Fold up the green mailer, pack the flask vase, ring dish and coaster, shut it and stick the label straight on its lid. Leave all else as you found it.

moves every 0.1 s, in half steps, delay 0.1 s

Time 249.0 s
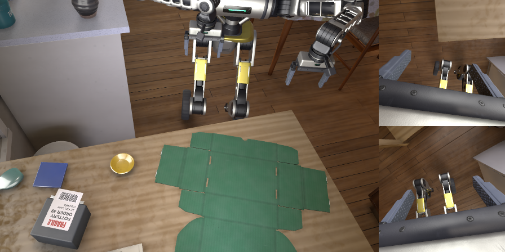C554 R521695475500600500400500504110e459651510 L613699445500600500400500504110e657655501

hold
R500494500 L500494500
R500482500e500482500 L500482500e500482500
R500466500e500464500 L500466500e500464500
R500454500e500456500 L500452500e500456500
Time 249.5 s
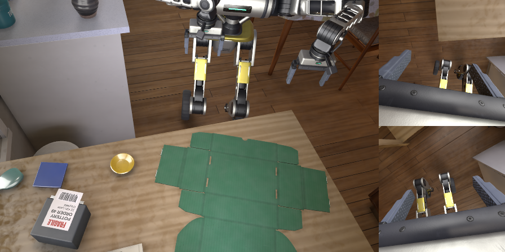C554 R521692475500600500400500504110e459650511 L613696445500600500400500504110e657653501

R500448500e501456502 L500448500e497456499
R500454500e500458500 L500456500e498458501
R500460500e500460500 L498460501e500460500
R500468500e497462499 L500466500e502462499
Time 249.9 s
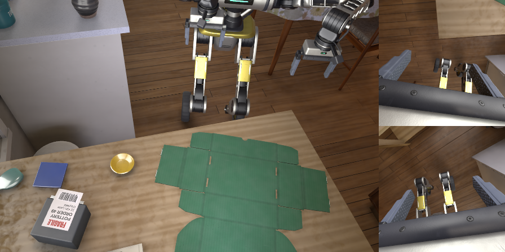C554 R521681475500600500400500504110e460640511 L613685445500600500400500504110e657644501

R500480500e497470499 L500480500e503470501
hold
hold
hold
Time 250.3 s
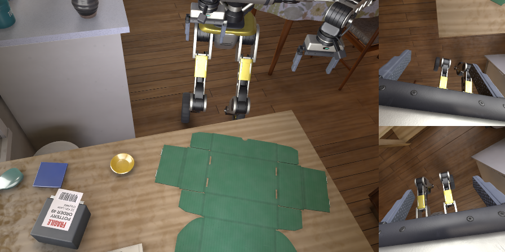C554 R521678475500600500400500504110e459634510 L613682445500600500400500504110e657638501

hold
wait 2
L498502496498504501500
L497506490494508501500
L494510485491512500500
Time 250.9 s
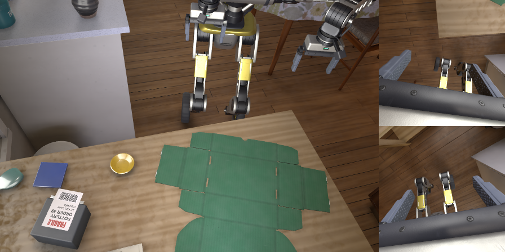C554 R521678475500600500400500504110e459634511 L613682445500600499400500505110e657638501

L491512480488520499500
L486514474484526500500
L483516468480530501500
L481516465478536501500e504506500
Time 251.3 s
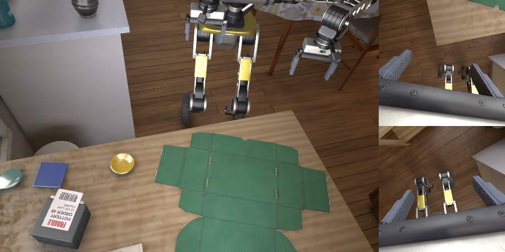C554 R521678475500600500400500504110e459634511 L611685441499600491402501519110e657640501

L477518460472542499500e503504501
L470514457469550496500e504508500
L463514456465556494500e505514497
L457510457460560494500e507516496
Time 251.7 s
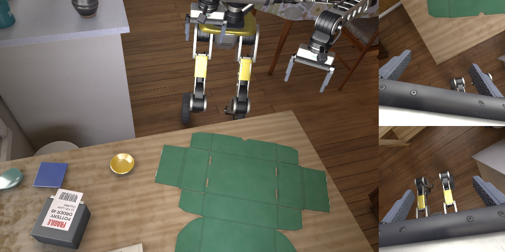C554 R521678475500600500400500504110e459634511 L606688432494596472413509548110e658641500

L449506459457564491500e508516498
L442500463453570489500e505514497
L432496470449576484500e507518496
L426488476440580482500e508520498
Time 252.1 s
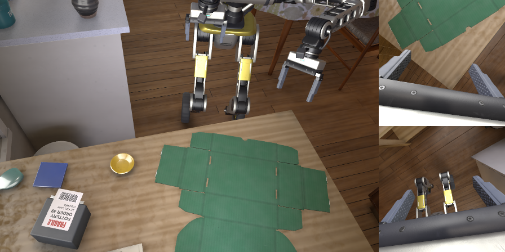C554 R521678475500600500400500504110e459634511 L593690422478582447453539579110e659645499

L422476481433578481500
L425462483426574480500
L434448487422568481500
L448438492421558483500
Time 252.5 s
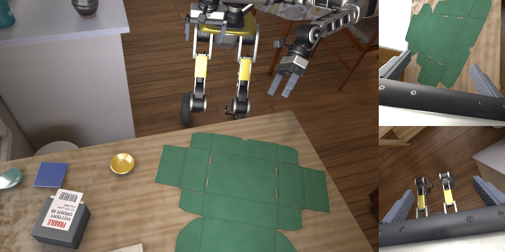C554 R521678475500600500400500504110e459634511 L578685418456559432499576565110e661649499

L460436497424550486500
L467442506426546485500e512514505
L470452520429544481500
L471466538431546478500
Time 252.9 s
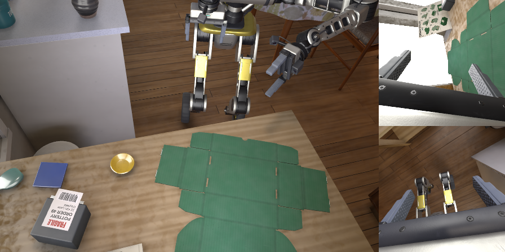C554 R521678475500600500400500504110e459634511 L569672418433525430527596508110e663653499

L471480552431548473500
L471494565429552470500e509516504
L473506578430556467500e510512506
L476514590426558463500e507508505
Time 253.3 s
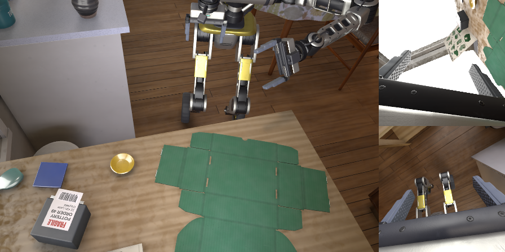C554 R521678475500600500400500504110e459634511 L562667429413508451537577448110e666656501

L481520601418564457500e508504507
L488528606415568455500
L503540603413570456500
L518548593415572455500
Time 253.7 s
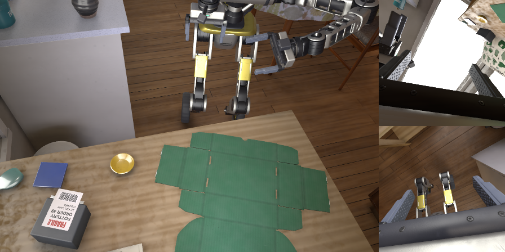C554 R521678475500600500400500504110e459634511 L558671450403519488516521403110e667657502

L536556576419572455500e501494502
L552560559425568454500e501496502
L565562540433564454500e502494504
L571556523442562454500e498492501
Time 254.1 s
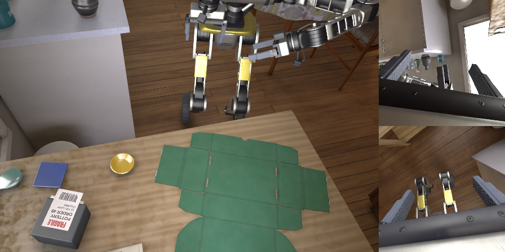C554 R521678475500600500400500504110e459634511 L565683467417553516461465415110e668656503

L577548509448556453500e498492501
R500500500 L580538498455550454500e498492501
L581528491461546457500e498492501
L578518485468542458500e498490501
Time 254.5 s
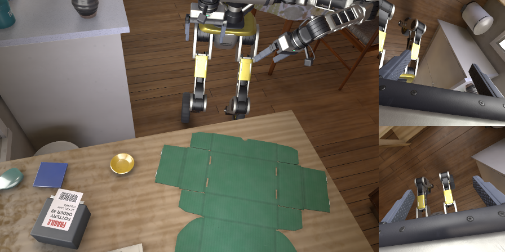C554 R521678475500600500400500504110e459634511 L582694470449584517419459457110e668654504

L575510483475534461500e498492501
L566504483478528464500e501496502
L560500484481524469500
L550496487486520474500
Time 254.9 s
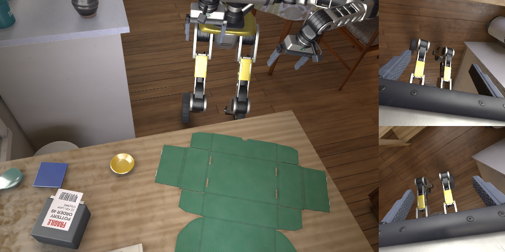C554 R521678475500600500400500504110e459634511 L600697466482598507402483491110e668653504

L541494487490516478500
L531494490492512481500e499500498
L521494493495508487500
L512498498496504493500
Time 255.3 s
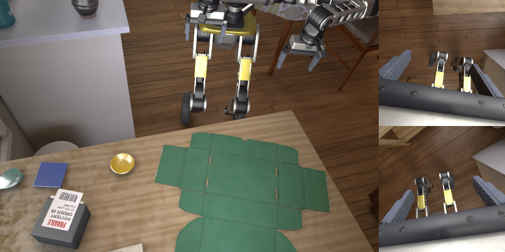C554 R521678475500600500400500504110e459634511 L608696464497600501400497502110e668652504

hold
L502500499
hold
hold
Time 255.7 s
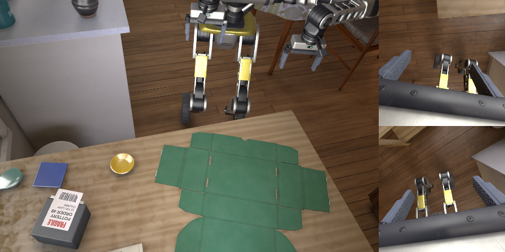C554 R521678475500600500400500504110e459634511 L610696463500600500400500504110e668652505

R520500478
R540500456
R555500441
R557500438
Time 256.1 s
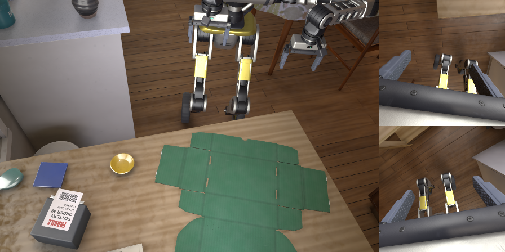C554 R525678470500600500400500504110e464634507 L610696463500600500400500504110e668652505

R555500441
R546500450
R528500472
hold
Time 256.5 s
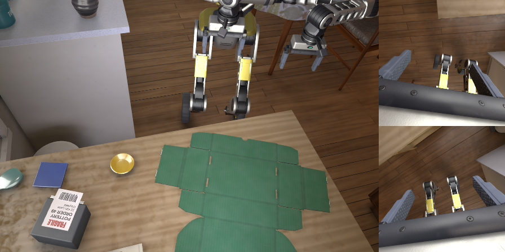C554 R537678458500600501400500504110e478634498 L610696463500600500400500504110e668652505

hold
hold
B500500499
B500500489
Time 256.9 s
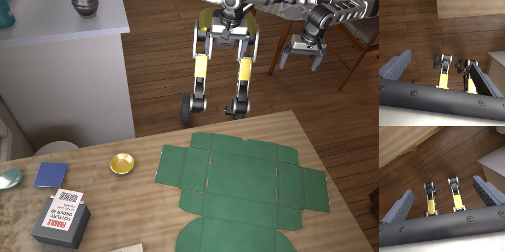C554 R538678457500600500400500504110e479634498 L610696463500600500400500504110e668652505

B500500472
R497500499 L497500499 B500500455
B500500445
R498500501 L497500499 B500500443
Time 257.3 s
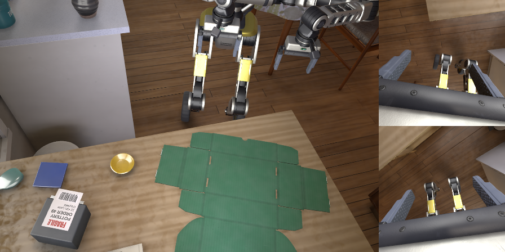C554 R529678459500600500401500511110e474634504 L602696460500600500401500512110e663652496

B500500449
B500500463
B500500482
L503500501 B504500493
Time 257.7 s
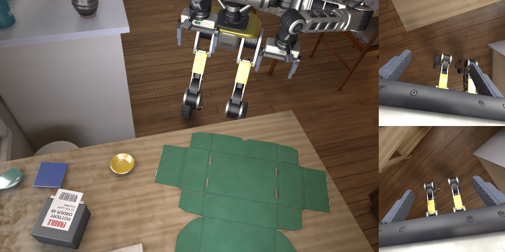C554 R512678465500600500404500527110e465634519 L584696455500600500404500527110e650652481

R504500498 B512500491
B523500481
R496502497 B533499470
B541498461
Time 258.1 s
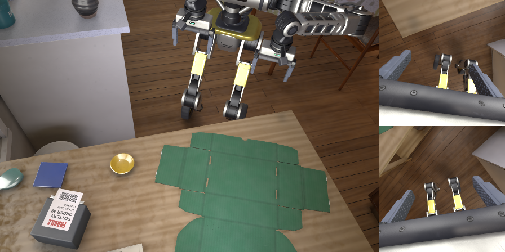C554 R507678461500600500405500531110e460634515 L577696447500600500405500531110e643652468

B549498455
B556498449
R499502498 B561497444
L497500499 B564496440
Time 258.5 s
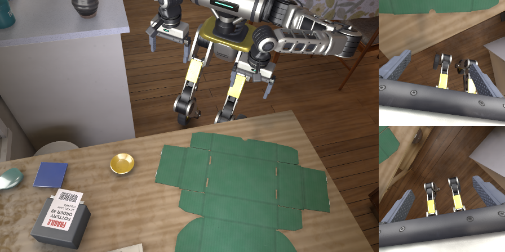C554 R484678448500600500410500544110e445634509 L553696425500600500410500544110e619652434

B567496438
B568496438
B566496439
B563496441
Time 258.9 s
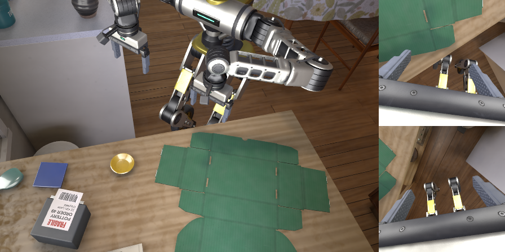C554 R452678437500600500420500560110e425634504 L515696401500600500420500560110e581652398

B560497445
B555498450
B548498456
B539498463
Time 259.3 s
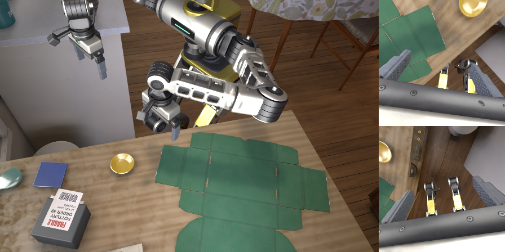C554 R426678433500600500430500571110e412634503 L483696388500600500430500571110e554652378

B530499471
L503500501500500500500 B521500480
B512500490
R504498498 L504500500 B503500499
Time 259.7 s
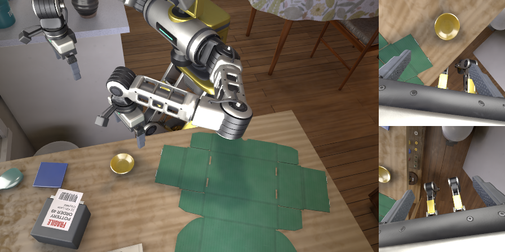C554 R409678432500600500437500578110e402634503 L462696383500600500437500578110e531652365

B499500508
B499500516
L499500498 B501500523
L499500498 B501500531
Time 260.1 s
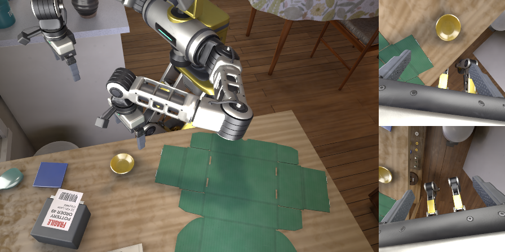C554 R412678429500600500435500576110e401634498 L466696381500600500435500576110e537652367

B501500539
B500500546
B500500552
R502500499 B500500558
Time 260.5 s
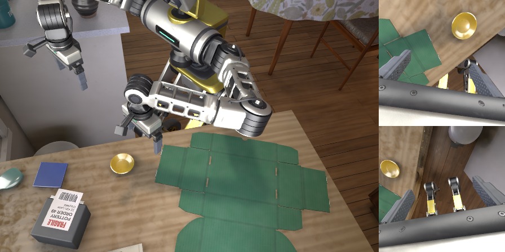C554 R418678419500600500427500568110e401634488 L477696377500600500427500568110e548652370

L502500499 B500500564
B500500569
B500500573
B500500577
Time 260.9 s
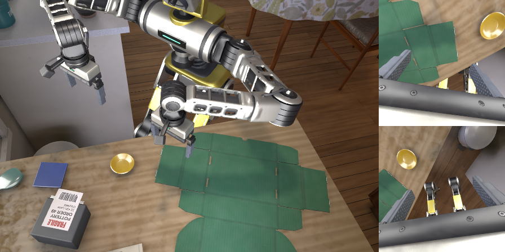C554 R433678403500600500415500553110e403634468 L499696373500600500415500553110e570652380

B500500579
B500500581
R500500500 L501500502 B500500582
B500500582
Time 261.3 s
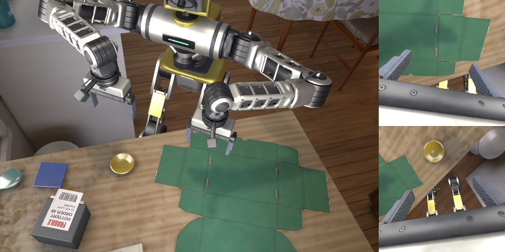C554 R459678386500600500404500528110e414634437 L531696375500600500404500529110e600652403

B500500582
B500500580
B500500578
B500500575
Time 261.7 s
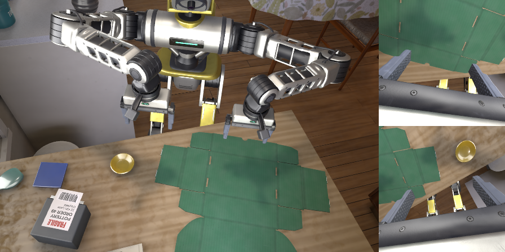C554 R483678378500600500400500507110e426634421 L555696383500600500400500507110e614652422

B500500572
B500500567
B500500562
L499500498 B500500556
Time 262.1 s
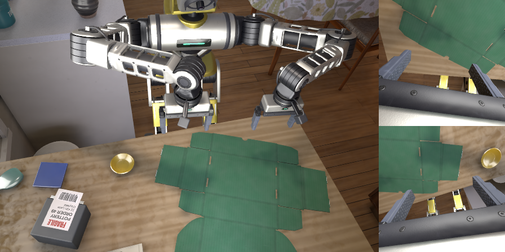C554 R507678375500600500401500485110e442634404 L577696396500600500401500485110e626652447

B500500550
B500500543
B500500536
R497500499 B500500528
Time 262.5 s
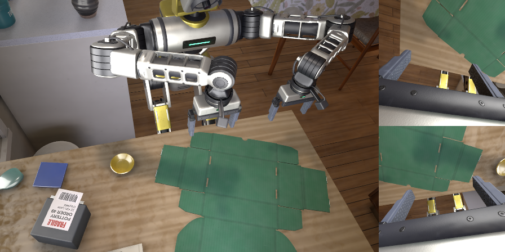C554 R525678377500600500405500470110e456634395 L590696407500600500405500470110e631652466

B500500520
L497500499 B500500512
hold
L499500498
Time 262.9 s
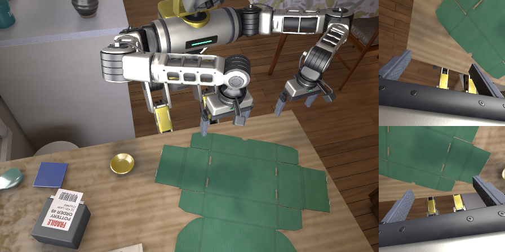C554 R532678378500600500407500463110e462634392 L595696413500600500407500464110e632652474

hold
hold
R497504504500502500460 L503504496500500500460
R485530519500510500460 L516522480500500500460
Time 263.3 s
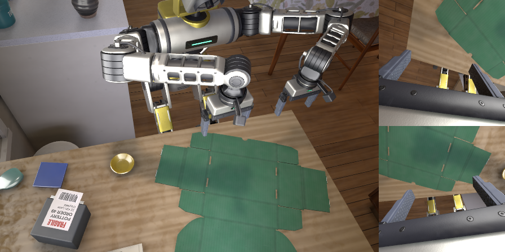C554 R532678378500600500407500463110e462634392 L595696413500600500407500464110e632652474

R473558535499518498460 L532544462501502502460
R463576545501524497460 L542558451501502502460
R458582552501528497460 L547566443499500503460
R457586555501530497464e452516499 L548568441499500503460
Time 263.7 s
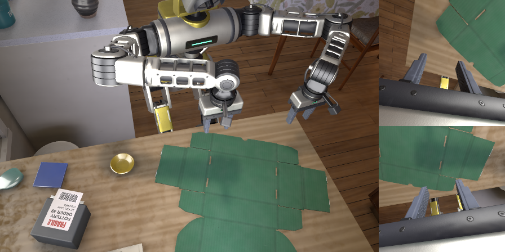C554 R527689385501600500403501475036e455637391 L601704406499600501407499464041e632656471

R457586555502530499500 L548568441
R457586555502530499500 L545568444500502500500
R457586555501528497500 L540568452
R459584551501526497500 L529568464498502501500
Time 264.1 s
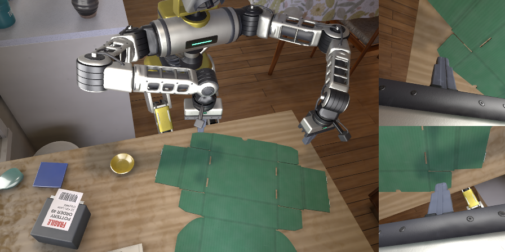C554 R517708397502600500400502497000e445641390 L612719393497600501406498465000e630663463

R465582546502524499500e490524494 L518562479
R474578532502518499500e501524493 L509538491
R485568519500512500500 L503512496
R491542509
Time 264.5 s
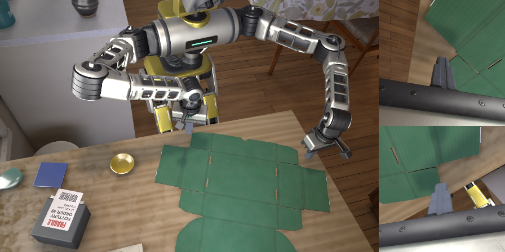C554 R510726406503600500401503515000e442647389 L616731388496600501406497466000e628668459

R497514504
hold
hold
hold
hold
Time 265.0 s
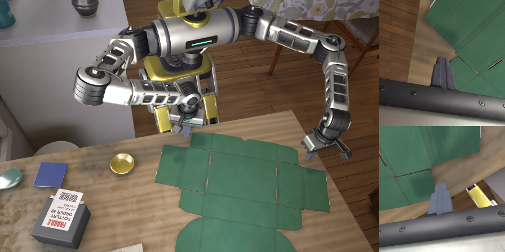C554 R509731407503600499402503517000e443649387 L616731388497600500406497466000e628668459

R501500497
hold
hold
hold
R500518500500498500500 L495518507500498500500
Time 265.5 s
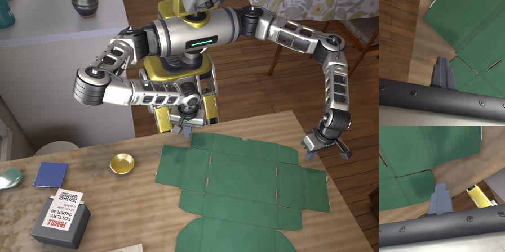C554 R509731407503600499402503517000e443650387 L616731388497600500406497466000e628668459

R500536500 L491534514500496500500
R500536500500498500500 L495536512
R500524500 L499526503e501506502
R500512500 L500514500e499500498
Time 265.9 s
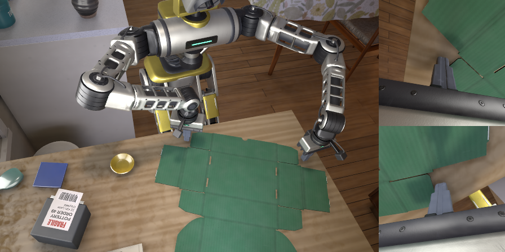C554 R509737407503600499401503516000e445653386 L615737390497600500407497464000e629671460

Le499498498
hold
hold
R511504499 L489504501
R516502496500498500500 L480502506500498500500
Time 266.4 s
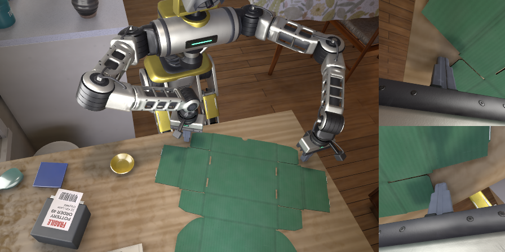C554 R509738407503600499401503516000e445653386 L615738390497600500407497464000e628670460

R502502487501492497500 L471502522501492502500
R476502476501484497500 L467502540501484502500
R461502469499478498500 L455502551501480502500
R456502464499476498500 L448502555501478502500
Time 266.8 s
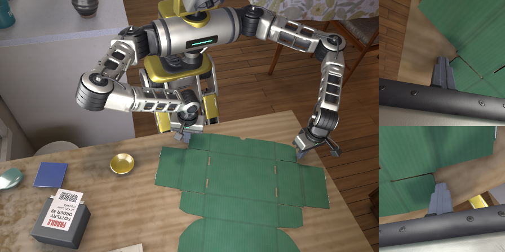C554 R508738405503600500400503509000e443654386 L611738394497600500409498458000e630670463

R457502462499476498500 L444500557502476504500
R459502461499476498500 L443502555502476504500
R461502462499476498500e455500522 L441502552502476504500
R466502462499476498500e457502521 L440502553502476504500e508494516
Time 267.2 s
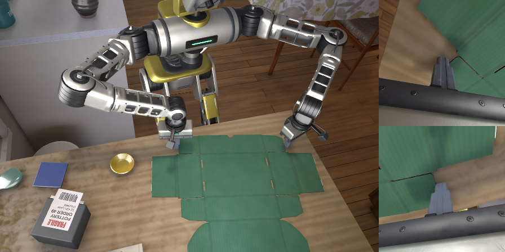C554 R498738398503600501400503491000e430655391 L602738406498600499418498442000e633669470

R468502461499476498500e460516519 L439500551500476504500
R469502460499476498500e458526518 L437502547500476504500
R473502462499478498500 L440502541500478504500
R479500468499480498500 L449500536502482504500
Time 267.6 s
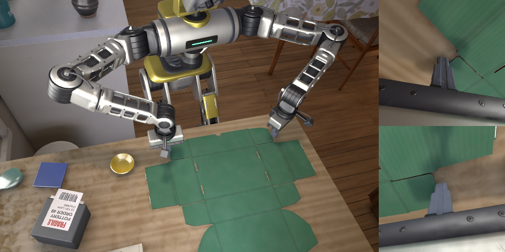C554 R490738390502600501404502474000e421658395 L591738417499600498430498428000e635668473

R482500478 L475500525
R484498488501496497500 L499498512
R488498495 L509498504
hold
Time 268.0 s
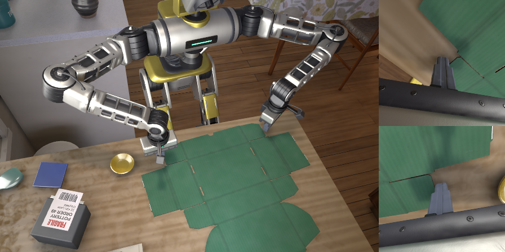C554 R485738385503600501406503465000e416659398 L585738422497600499436497423000e635669475

L500500500501498502500
hold
hold
hold
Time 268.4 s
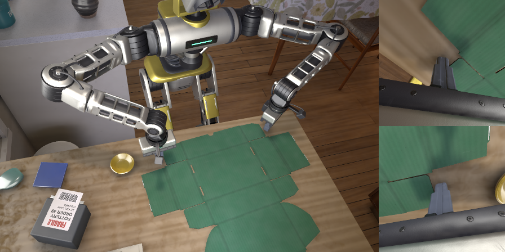C554 R485738385503600501406503465000e416659398 L586738422497600499437497423000e635669475

hold
R498498501 L501500502499516498500
R499498503 L501500502497532499500
R501500502 L499500503498540501500
R503502501 L499500503500540500500
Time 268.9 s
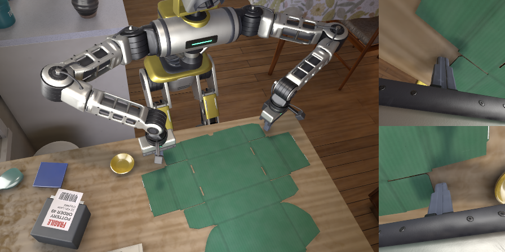C554 R485737385503600501406504465000e416659398 L586738422497600498426497433000e635669475

R503504501 L499500503499538498500
R503504501 L498500501497536499500
R503504501 L496504500498532501500
R505504502 L492508498500524500500
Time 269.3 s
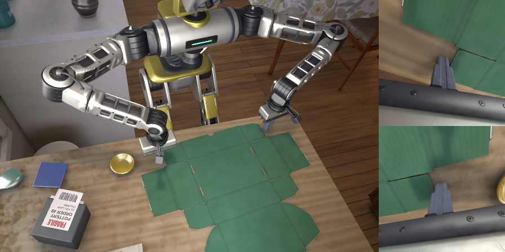C554 R485738385503600501406503465000e417660398 L585738423497600498410496457000e635669476

R511504503 L488506495500514500500
R514504506 L483506493
R512500505 L486502494
R508494502 L489494497
